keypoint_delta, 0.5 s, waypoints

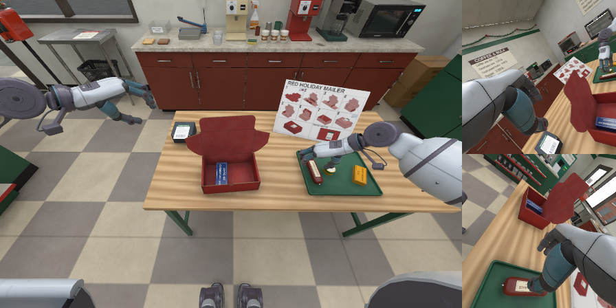R 375 589 405, 4 99 13, -96 0 27, 74, tips 22 11 153, 30 105 154, 5 105 154. L -291 333 438, 35 86 36, -62 51 -60, 46, tips 22 -25 153, 30 -91 154, 6 -92 154. Base. Head 0 52. Camera 714, 0 79 62, 100 0 0

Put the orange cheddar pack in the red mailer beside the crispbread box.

R696520499503501481506501514t500500500i500500500m500500500 L500500500497502498503498503t500500500i500500500m500500500 B500500500
